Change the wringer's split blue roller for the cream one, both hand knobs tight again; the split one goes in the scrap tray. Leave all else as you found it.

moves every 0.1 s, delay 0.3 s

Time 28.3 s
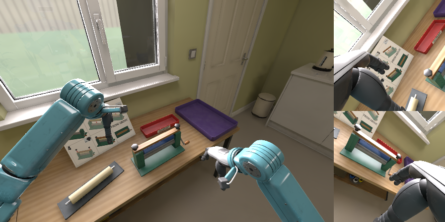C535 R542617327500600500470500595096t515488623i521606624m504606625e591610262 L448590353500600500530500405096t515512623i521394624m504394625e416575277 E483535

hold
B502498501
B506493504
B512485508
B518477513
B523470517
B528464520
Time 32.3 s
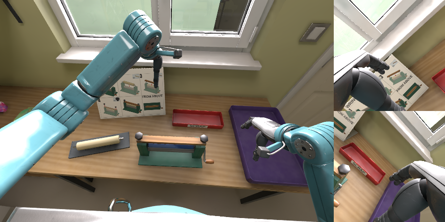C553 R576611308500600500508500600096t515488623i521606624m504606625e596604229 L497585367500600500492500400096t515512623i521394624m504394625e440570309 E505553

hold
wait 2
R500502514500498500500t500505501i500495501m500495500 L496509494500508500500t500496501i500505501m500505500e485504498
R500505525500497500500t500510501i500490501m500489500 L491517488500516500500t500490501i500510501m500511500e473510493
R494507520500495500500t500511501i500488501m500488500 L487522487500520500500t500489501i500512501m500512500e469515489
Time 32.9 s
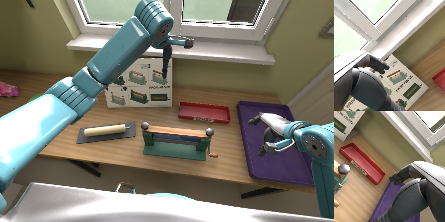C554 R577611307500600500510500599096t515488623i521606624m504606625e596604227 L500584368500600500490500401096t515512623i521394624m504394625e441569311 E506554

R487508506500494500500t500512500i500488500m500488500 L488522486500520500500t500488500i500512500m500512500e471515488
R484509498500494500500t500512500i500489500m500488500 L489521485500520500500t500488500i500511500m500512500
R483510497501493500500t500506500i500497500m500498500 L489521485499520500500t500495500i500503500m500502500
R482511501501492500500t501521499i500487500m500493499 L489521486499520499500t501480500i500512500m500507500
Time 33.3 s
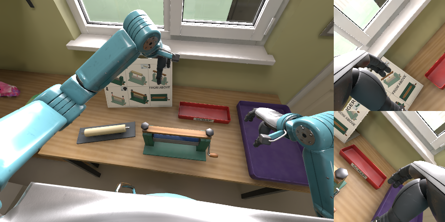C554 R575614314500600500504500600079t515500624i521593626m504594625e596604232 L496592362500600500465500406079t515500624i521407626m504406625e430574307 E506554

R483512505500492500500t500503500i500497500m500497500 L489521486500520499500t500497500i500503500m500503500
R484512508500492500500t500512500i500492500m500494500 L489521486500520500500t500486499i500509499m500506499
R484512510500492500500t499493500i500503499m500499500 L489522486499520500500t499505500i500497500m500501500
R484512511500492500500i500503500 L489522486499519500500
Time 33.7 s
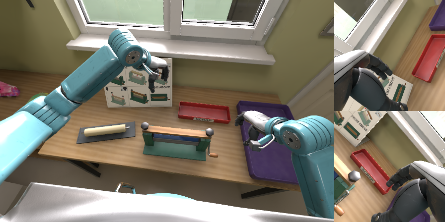C554 R568618314500600500493500600053t516516624i521581626m504586625e594605232 L492601356500600500439500420054t516485625i521418626m504414625e419579301 E506554

R485511512500492500500 L489521487500519500500i500496500
R485511512500492501500t500497500 L489521486500520500500
R485512511500492501500 L488522486500520500500
R484512511500492500500 L489522486500520500500
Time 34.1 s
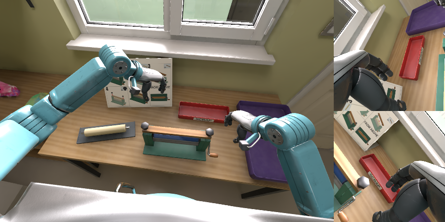C554 R561623319501600500481500598059t515510624i521584625m504585625e592606235 L487610351500600500419500441059t515489625i521416626m504415625e411581296 E506554

R485511511500492500500 L489521486499520500500
R486510510500493500500 L489521486499520500500
R488510509501494500500 L489521486500520500500
R489508508501494500500 L489522486500520500500
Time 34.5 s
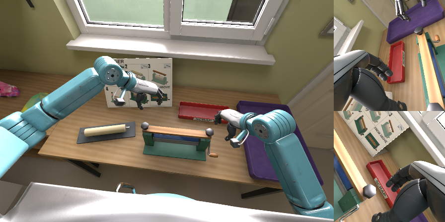C554 R555628323500600499470501595061t515509624i521585626m504585625e590606240 L482619345500600500406500467060t515490625i521416625m504415625e406581292 E506554

R490507507500495500500 L489521486500519500500
R493505505500496500500 L489520487500519500500
R495504504500497501500 L490518489500517500500
R497502502 L494511493500510500500
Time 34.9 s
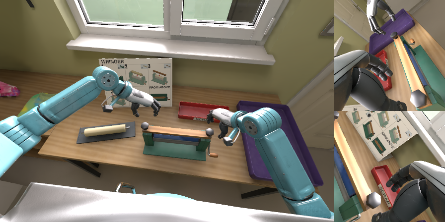C554 R550632327501600500462500593061t515509624i521585626m504585625e589606243 L478628339500600500400500495060t515490625i521416625m504415625e404582290 E506554

hold
hold
hold
R500508501t500503500i500498500m500497501 L501508501t500497500i500503500m500503500
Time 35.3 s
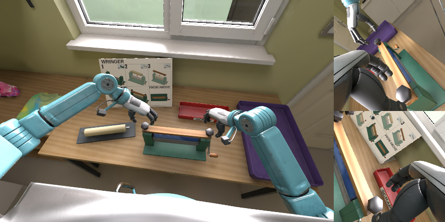C554 R548633328500600500460500591061t515509624i521585626m504585625e588606244 L475633335500600500401500510060t515490625i521416625m504415625e404583289 E506554

R501516501t500509500i500492500m500492501 L501516501t500492500i500509500m500508500
R501521501t500512500i500489500m500488500 L501521500t500488500i500512500m500512500
R501521501t500511500i500488500m500488500 L500520500t500489500i500512500m500512500
R500516500t500510500i500487500m500487500 L500516501t500490500i500512500m500512500
R500510500t500510500i500494500m500495500 L500510501t500496500i500504500m500504500
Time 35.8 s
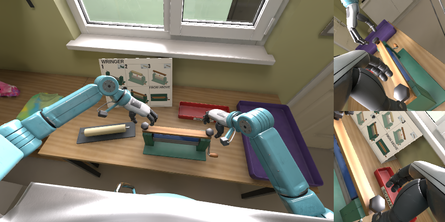C554 R548637328500600500460500591052t515514624i521580626m504580626e588606243 L475637336500600500401500510051t515486625i521421625m504420625e405585288 E506554

Rt500503500i500494500m500494500 L500505500t501490498i500506499m500503499
Rt501506498i500494498m500496498 Lt502476492i499514495m500506497
Rt502522493i499483495m500490497 Lt504462484i499524491m500512495
Rt504537484i499474490m500486494 Lt505461482i499526490m500513495
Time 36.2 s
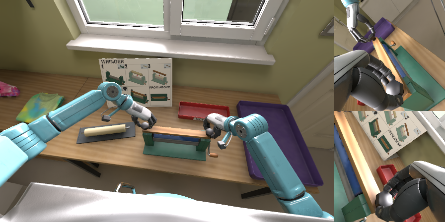C554 R549643328500600500460500591030t515524625i521569626m504569626e587607242 L476643336500600500401500510031t515476625i521431626m504430626e407586288 E506554

R500501499t505542481i499472488m501485494 Lt505460481i499529488m501516494
Rt505542481i499471488m501484494
hold
Rt509537484i493473489m500487495 Lt505461482i503529489m501515495
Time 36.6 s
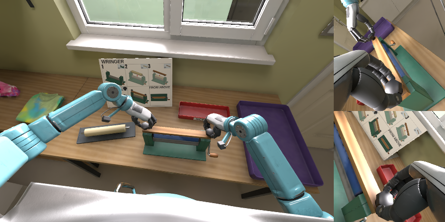C554 R549643328500600500460500591027t515525624i522567625m504567625e587607242 L475643336500600500401500510027t515473624i521432625m504431625e407586288 E506554

Rt509532487i500476491m501489496 Lt504463483i504528490m501514495
R500500500500497500500t507527491i503480494m502492497 L500500501500497500500t503464485i504527491m501513496
R499500500500478500500t505524492i504481495m502494498 L500501501500479500500t501466485i504526491m501512496
R498501499500458500500t503520494i501484496m501496499e529481524 L500501499500458500500t500467487i499523492m500511496
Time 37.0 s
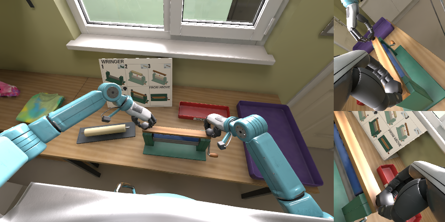C554 R549643328500600500460500591025t513526624i516567625m502564625e587607242 L476643336500600500401500510026t516473624i515432624m504433625e407586288 E506554

R498501499500447500500t502517495i500486496m501497499 L500501499500448500500t501470488i499521493
R498501499500446500500t502515496i500487496 L501501500500446499500t502471490i499519494m499510497
R499501499499445500500t503514497m501497499 L501501501500445499500t503473490
R500501498499445500500t504519495i500486496m501496499e492483544 L500501501500445500500t503473491i500518495e526534467
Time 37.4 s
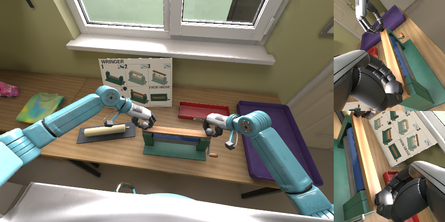C554 R549643329500600500428500569025t515526624i520568626m503565625e596600250 L476643336499600500404499472027t514474624i521433625m505432625e401589280 E506554

R500501498499445500500t505527492i499481494m500493498 L500501501500444500500t504474491i499516495m500510497
R501501499499449500500t505530490i499479493m500492497 L500500501500447500500
R501500499499467500500 L500500500501466500500
Rt505529490m501493497 L500500500501486501500
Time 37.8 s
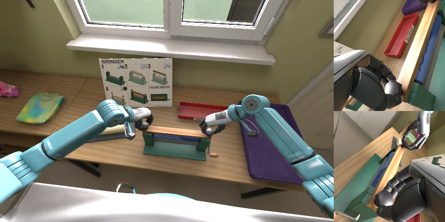C554 R549643328500600501400500498026t514525624i521567625m504565625e595593268 L476643336500600500451500413027t513474624i522433625m504432625e410601267 E506554

Rt505527491i499479493 Lt505472490i499517494
Rt505525492i499481494m501494498
Rt505523493i499482495m501495498
Rt502512497i500491498m500497499 L499500500t503485496i499509497m500505498
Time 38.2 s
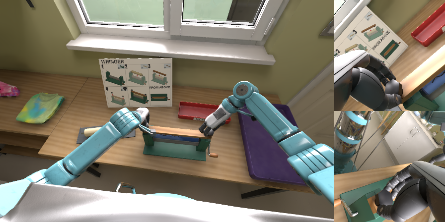C554 R549643328499600500408499460025t514526624i521567625m503564625e592589276 L476643336500600500489500401027t513474624i522433625m504432625e419606264 E506554

R500501499t500501500i501500500m500499500 Lt499500500i499500500m500500501
Rt500499500i500501500m500501500 L498501500t500501500i500499500m500499500
R499501498t500499500i500502500m500502500 L499501501t500501500i500498500m500498500
R497501498t500499500i500502500m500503500 L499501503t500501500i500498500m500498500
R496501498t501498500i500503500m500503500 L501500504t500502500i500497500m500497500
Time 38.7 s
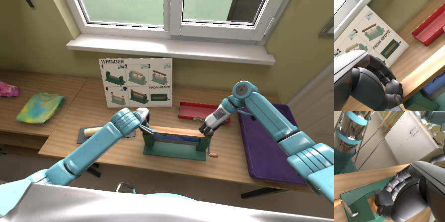C554 R548643328500600500408499460027t513524624i521568626m503565625e591589276 L476643336500600501489500401030t513476624i522432625m504431626e419606264 E506554

R493501501501503500500t502494500i500508500m500510500 L504500506500503500500t500508500i500492501m500492500
R491501506501508500500t503493500m501510500 L509500507500508500500t501507499i500493500m500494499
R485500509500513500500t503495500 L515500510500513499500t502505500i499495500
R478500510500514500500t502498499 L520500515500514499500t503501500
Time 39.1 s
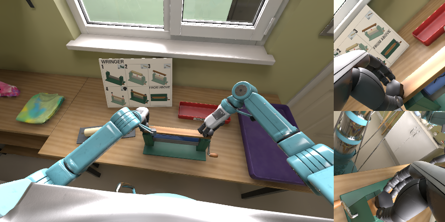C554 R547643328500600500408500460035t512519625i521571626m503568625e591590275 L476643337500600500489500401036t513480624i522430625m504428626e419606265 E506554

R475500504500514500500 L515499521500514500500t504497500
R476500493500514500500t501506500 L504499525500514500500t502492500i500499500
R486499482500515500500t504510500 L489499521501514500500t499490500
R500499476500515500500t508511501 L477499509501513500500t495491500
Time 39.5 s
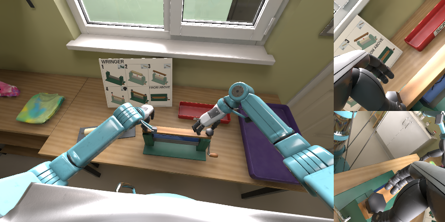C554 R541643331500600500403500476055t514507624i521577626m504577625e588592275 L482643342500600500472500404055t516493624i521423625m504423625e421603272 E506554

R515501479500515500500t513506501 L475500493500514500500t492496500
R527502492500515500500t511498501 L483501478500514500500t493502500
R528502508500515500500t506495501 L497502472500514500500t496506500
R522501522500515500500t501493501 L512503471499514500500t500508501
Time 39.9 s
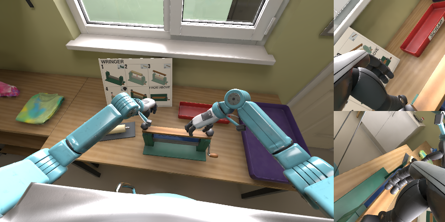C554 R537642325500600500400500495040t513523623i521577626m504577625e593596264 L478642348500600501454500411039t519477624i521423625m504423625e414599276 E506554

R509500529500515500500t497493501 L524502479499514500500t504508501
R495499530501514500500t494494501 L532501492499514499500t509504501
R483500523501514500500t490500500 L529500508499514499500t510498501
R474500510501514500500t492508500 L517500521500514499500t507493500
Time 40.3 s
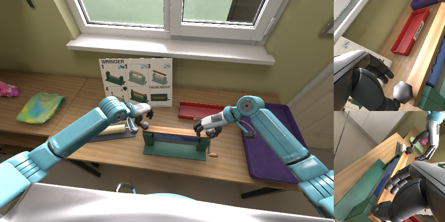C554 R546643329500600499401500516046t526517624i521577626m504577625e596596263 L478643339499600501437500422047t506485623i521423625m504423625e409598273 E506554

R475499495501514501500t494513499 L500499523500514500500t502491500
R483499481500514501500t502515499 L485499519500514500500t497492500
R497500475499514500500t510512500 L476500506500514500500t494497500
R514502477500515500500t513502501 L474501490500514500500t492502500
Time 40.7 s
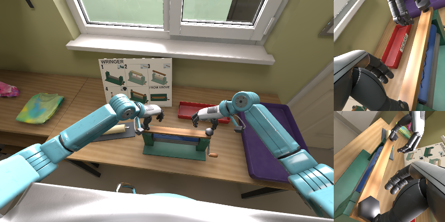C554 R539643335501600500406501535056t508506624i521577626m504577625e590598264 L487643342500600500423500436049t522487624i521423625m504423625e413595281 E506554

R526502489500515500500t509495502 L482502476500514500500t495507501
R531502504500515500500t504491502 L496502468500515500500t499510501
R525501519500515500500t499489502 L512501470499515500500t503509501
R515500529501514499500t494490501 L525501478499514500500t507504501
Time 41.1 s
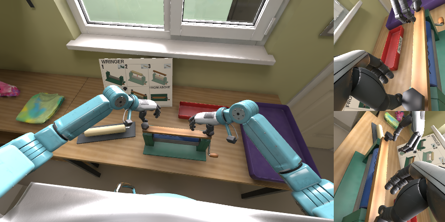C554 R540642328500600500415500552035t517527623i521577626m504577625e595600253 L479642344500600501412500452038t513475623i521423625m504423625e406591282 E506554

R501500532501514499500t492495501 L529501494499514500500t507499500
R486499526501514500500t491504500 L525500510499514500500t505494500
R477499511501514501500t493511500 L512500520499514500500t501492500
R475499494501514501500t499514500 L497499524500514499500t496492500
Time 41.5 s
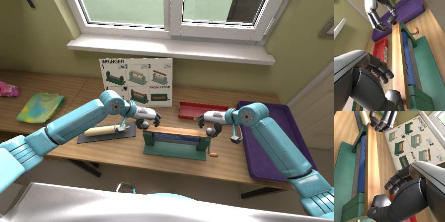C554 R548643335501600499427501569056t523507625i521577626m504577625e593600257 L484642334500600501404500471054t514492625i521423625m504423625e408591284 E506554

R482499481501515500500t507513500 L482500517501514499500t492497500
R496500473500515500500t513506501 L472501503501514500500t492502500
R513502476500515500500t513496501 L473501487500514501500t495506500
R528503486500515500500t508490502 L482501474499514501500t499508500
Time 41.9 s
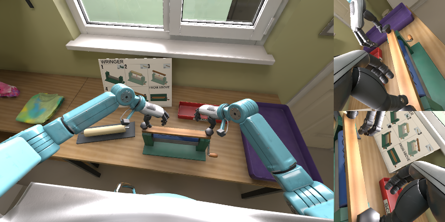C554 R540642338500600500441500581042t503521623i521577626m504577625e586604254 L487642341500600500400500490041t520478624i521423625m504423625e413588290 E506554

R532502501500515499500t502488501 L496501469499514500500t503507501
R529500516500515499500t497489501 L511501470499515500500t506503501
R518500526500514499500t493494500 L522501480499515500500t507498501
R503500529501514500500t493502500 L528500495499514500500t505494500
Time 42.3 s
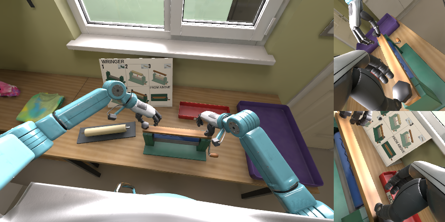C554 R546642330499600500459500591040t524522624i521577626m504577625e588606245 L479642336500600501401500510048t509486624i521423625m504423625e408587288 E506554

R489499523501514500500t493510500 L522500511499514500500t502491500
R478498511501514500500t498514500 L510500522500514500500t496491499
R475499497501515500500t506515501e480506498 L493500523501514500500t493497499
R479500482500515500500t513510501e489506487 L478501516500515500500t493502500
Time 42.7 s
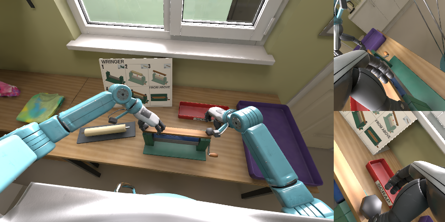C554 R551642339500600499478501598059t512504624i521577626m504577625e582607251 L487642330500600500405500530050t522487625i521423625m504423625e416588293 E506554

R494502472500515500500t514499502 L471501502500515500500t495506500
R513502472500515500500t510491502 L471500486500514500500t499508501
R520501478500512500500t503489502 L476501481500511501500t503508501
R513500485t498489501 L481501487t507503501
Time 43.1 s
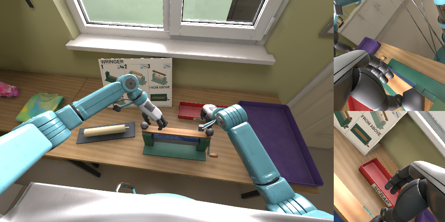C554 R543642337500600500497500600034t514528623i521577626m504577625e576609247 L484642337500600500413500549039t513477623i521423625m504423625e420584297 E506554

R506500491t495492501 L490500499499502500500t507500501
R501500496500501500500t495496500 L499500510t503498500
Rt496500500 L504500512
L504500507
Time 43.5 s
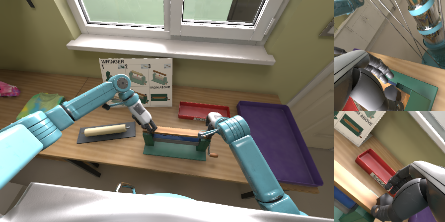C554 R548642329500600500510500599046t521517625i521577626m504577625e577610241 L475642333500600501419500559048t514486624i521423625m504423625e414584296 E506554

Rt498502500
hold
hold
R500500501500494500500t499503500i500495500m500497500 L500500500500507500500t499497500i500503500m500502500
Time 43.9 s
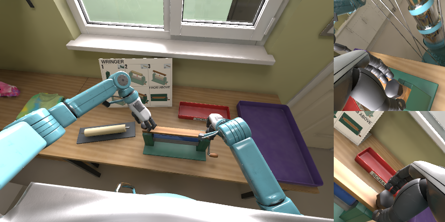C554 R548642328500600500511500599047t516515625i521577626m504577625e577610240 L475642336500600500419500559047t516484624i521423625m504423625e418583297 E506554

R500501502500488500500t500506500i500493500m500495500 L500500499500514500500t499495500i500505500m500504500
R501501502500491500500m500495500 L501500499500518500500
R501501501500496500500t500505500i500493500m500495500 L501501499500517500500t500496500i500505500m500504500
Rt500505500i500493500m500495500 L501500500500511500500t500496500i500505500m500504500
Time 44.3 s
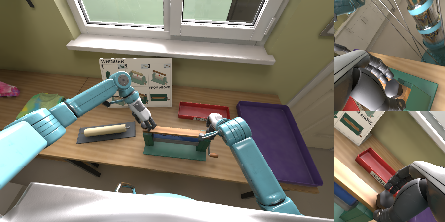C554 R548642329500600500505500600044t515517625i521575626m504576625e580609241 L476642336500600500423500564045t515483624i521424625m504424625e420582299 E506554

Rt500501500i500493500m500495500 L500500500i500505500m500504500
Rm500495500 Lt500496500i500505500m500504500
Rt500500499i500498499m500495500 Lt500501500i500505500m500504501
R500500499m500495500 Li500501500m500504501
